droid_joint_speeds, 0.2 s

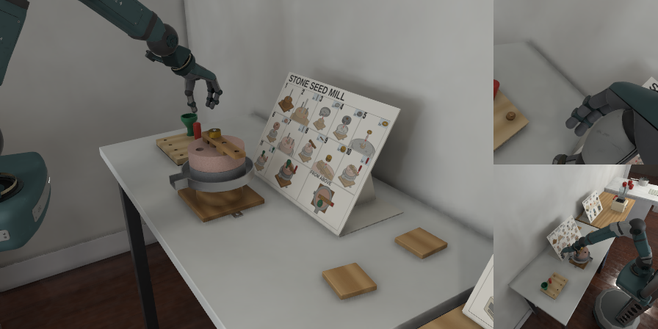R joints -33 22 107 12 11, 541 336 198, -2 12 -99, 91 41 3, 35, tips 15 22 124, 24 72 125, 6 72 125. Torso joints 659. Base. Camera 365 -887 579, 21 88 -42, 97 -25 -5

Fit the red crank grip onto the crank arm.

[-0.32, 0.49, -0.58, 0.14, -0.30, 0.63, 0.000, 0.000, 0.000, 0.000, 0.000, 0.000, 0.000, 0.000, 0.000, 0.000, 0.000, 0.000, 0.00]
